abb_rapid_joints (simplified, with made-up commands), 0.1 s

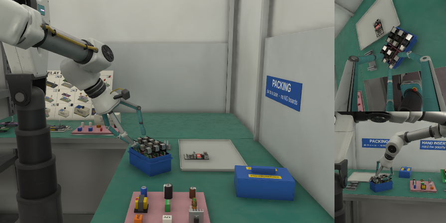R joints 72 73 -100 133 -138 43 41, 411 -155 891, 48 35 -80, -65 -47 -60, 51, tips 0 -29 199, 29 16 200, -29 16 200. Torso joints 427. Camera 522 -1037 1162, -1 98 -20, 100 1 0
MoveAbsJ [71.6,73.4,-100.4,133.4,-138.5,43.1,41.4], v10, fine, tool0;
g_MoveTo 51.1;
Set_thumb [0.0,-29.5,199.1];
Set_index [29.2,16.0,200.0];
Set_middle [-29.2,15.7,199.7];
Set_torso [427.2];

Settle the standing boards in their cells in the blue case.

MoveAbsJ [72.6,72.6,-100.8,133.0,-137.3,44.0,41.2], v40, fine, tool0;
g_MoveTo 49.5;
Set_thumb [0.0,-30.9,199.4];
Set_index [26.2,15.7,198.9];
Set_middle [-27.0,16.0,199.7];
